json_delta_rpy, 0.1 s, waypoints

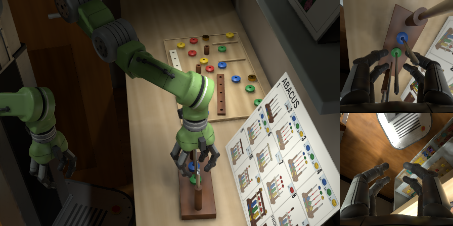R 169 -186 64, 0 0 -100, 46 89 0, 30, tips 18 -23 146, 18 23 147, -18 23 147, -18 -23 147. L 523 -77 86, 0 0 -100, 78 62 0, 35, tips 18 26 147, 18 -25 147, -18 -25 147, -18 25 147. Base. Camera 721 -855 982, -24 71 -66, 96 29 -4

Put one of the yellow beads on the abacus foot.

{"right": {"position": {"x": -0.1, "y": -0.3, "z": 0.0}, "rotation": {"roll": -0.1, "pitch": -0.1, "yaw": 0.3}, "grip": 0.24, "thumb": {"thumb_x": 0.0, "thumb_y": -0.6, "thumb_z": 0.3}, "index": {"index_x": 0.0, "index_y": 0.6, "index_z": 0.2}, "middle": {"middle_x": 0.0, "middle_y": 0.6, "middle_z": 0.2}, "ring": {"ring_x": 0.0, "ring_y": -0.6, "ring_z": 0.2}}, "left": {"position": {"x": -2.5, "y": 6.4, "z": 79.6}, "rotation": {"roll": 0.0, "pitch": 0.1, "yaw": 0.0}, "thumb": {"thumb_x": 0.1, "thumb_y": -0.3, "thumb_z": 0.1}, "index": {"index_x": 0.0, "index_y": -0.3, "index_z": -0.1}, "middle": {"middle_x": 0.0, "middle_y": -1.9, "middle_z": 0.1}, "ring": {"ring_x": 0.0, "ring_y": 2.0, "ring_z": 0.1}}, "base": {"forward": 0.4, "left": 0.4, "turn_left": 0.0}}
